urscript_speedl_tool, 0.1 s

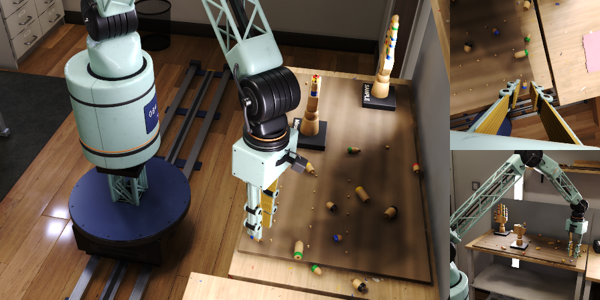R 78 840 766, 0 100 0, -59 0 -81, 29. Base. Camera 917, 0 64 77, 100 0 0

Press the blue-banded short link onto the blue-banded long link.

speedl(in_tool([0.009, -0.002, 0.095, 0.05, 0.08, 0.01]), a=5)
rq_move(213)
set_base([0.000, 0.000, 0.00])
